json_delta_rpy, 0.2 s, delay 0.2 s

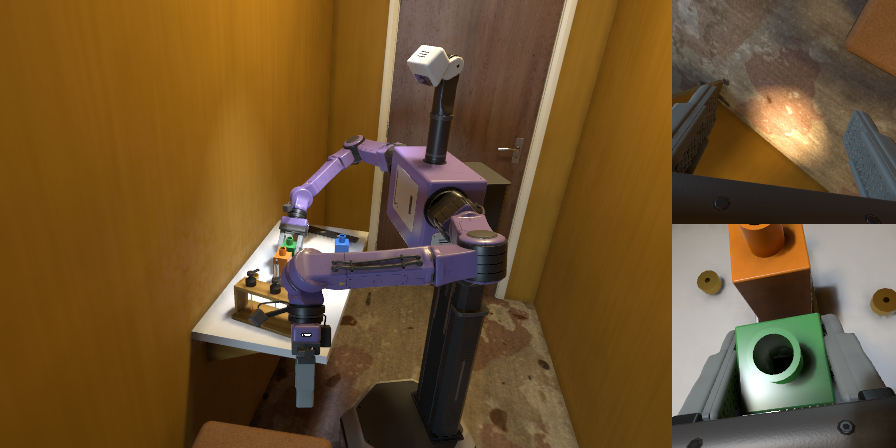R 462 -190 97, 27 66 -70, 93 -38 0, 54. L 501 610 256, 6 46 -89, -7 -88 -46, 94. Base. Camera 581 1222 879, -18 -89 -43, -98 17 5

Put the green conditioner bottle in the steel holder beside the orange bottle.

{"right": {"grip": 0.68}, "left": {"position": {"x": 0.1, "y": 0.2, "z": -0.5}}}
